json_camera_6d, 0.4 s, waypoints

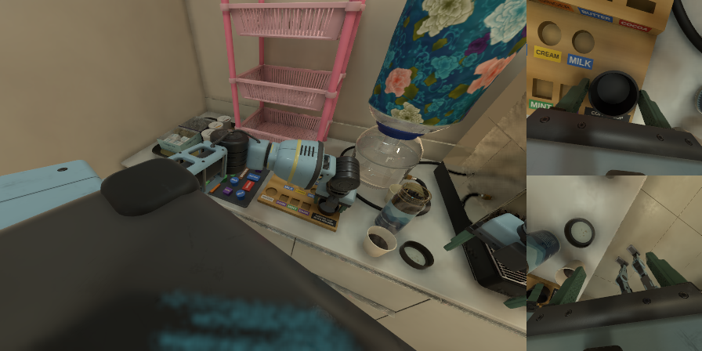R 444 196 359, 0 73 68, 30 65 -70, 100. L 236 105 635, 11 53 84, 90 31 -31, 79. Base. Head 39 43. Camera 549, 0 -73 -68
{"right": {"position": [0.444, 0.196, 0.359], "rotation": [0.954, -0.202, 0.220, 0.299, 0.652, -0.697], "gripper": 0.100}, "left": {"position": [0.236, 0.105, 0.635], "rotation": [0.426, -0.789, 0.442, 0.898, 0.312, -0.309], "gripper": 0.079}, "base": [0.000, 0.000, 0.000], "head": [0.672, 0.753]}

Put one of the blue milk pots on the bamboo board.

{"right": {"position": [0.444, 0.195, 0.359], "rotation": [0.955, -0.202, 0.219, 0.298, 0.654, -0.695], "gripper": 0.100}, "left": {"position": [0.236, 0.101, 0.633], "rotation": [0.426, -0.789, 0.443, 0.898, 0.311, -0.310], "gripper": 0.088}, "base": [0.000, 0.000, 0.000], "head": [0.671, 0.753]}
